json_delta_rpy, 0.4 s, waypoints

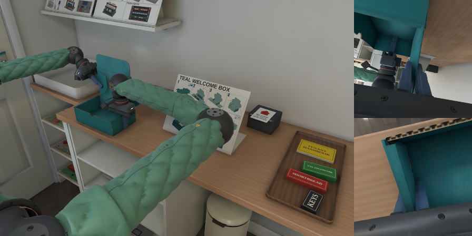R 739 140 16, 0 0 -100, 3 100 0, 9. L 824 334 145, -3 -82 -57, 100 -4 0, 7. Base. Camera -24 -576 661, 75 43 -51, 50 -87 1

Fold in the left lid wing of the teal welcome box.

{"right": {"position": {"x": -0.6, "y": 0.0, "z": -4.8}, "rotation": {"roll": -0.1, "pitch": 0.3, "yaw": 0.3}, "grip": 0.04}, "left": {"position": {"x": -5.8, "y": 3.2, "z": -0.1}, "rotation": {"roll": -0.2, "pitch": -0.9, "yaw": 1.5}, "grip": 0.28}, "base": {"forward": 0.0, "left": 0.1, "turn_left": 0.0}}
